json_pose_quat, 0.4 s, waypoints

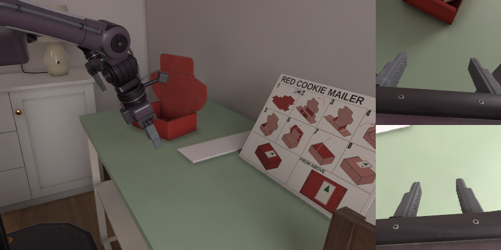R 363 -450 142, 36 -2 -93, -12 -99 -2, 50. L 433 129 154, 30 -42 -86, -81 -58 0, 90. Base. Camera 56 -1140 475, 48 80 -37, 86 -51 0
{"right": {"position": [0.363, -0.450, 0.142], "rotation": [0.001, 0.981, -0.061, 0.186], "gripper": 0.050}, "left": {"position": [0.433, 0.129, 0.154], "rotation": [0.123, 0.858, -0.439, 0.237], "gripper": 0.090}, "base": [0.000, 0.000, 0.000]}

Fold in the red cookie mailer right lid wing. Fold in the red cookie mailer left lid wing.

{"right": {"position": [0.446, -0.400, 0.161], "rotation": [-0.077, 0.960, 0.155, 0.221]}, "left": {"position": [0.526, 0.125, 0.203], "rotation": [0.170, 0.817, -0.467, 0.293], "gripper": 0.053}}
